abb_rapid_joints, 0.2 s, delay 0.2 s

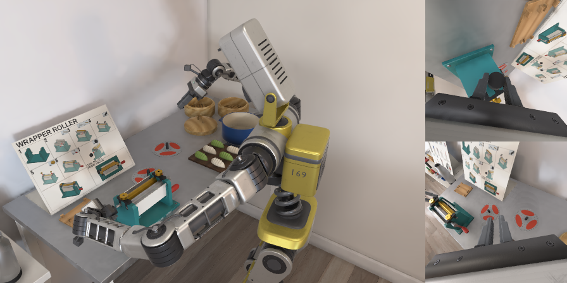R joints 83 64 -61 117 -97 68 19, 491 -193 1160, 59 41 -70, 57 -82 0, 13. L joints 61 68 -75 79 -39 57 45, 505 298 965, 30 -79 -54, 75 -16 65, 32. Torso joints 454. Base. Camera -200 998 1794, 36 -78 -51, -91 -41 -1
T_ROB_R: MoveAbsJ [82.7,64.1,-60.9,117.5,-96.9,68.3,19.1], vmax, fine, tool0;
T_ROB_R: g_MoveTo 12.9;
T_ROB_L: MoveAbsJ [60.8,68.2,-74.7,78.9,-38.6,56.7,44.6], vmax, fine, tool0;
T_ROB_L: g_MoveTo 31.9;
Set_torso [453.8];
Set_base [0.0,0.0,0.0];

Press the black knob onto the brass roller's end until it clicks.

T_ROB_L: MoveAbsJ [61.0,68.3,-74.7,79.7,-39.0,56.2,45.3], vmax, fine, tool0;
T_ROB_L: g_MoveTo 0.0;
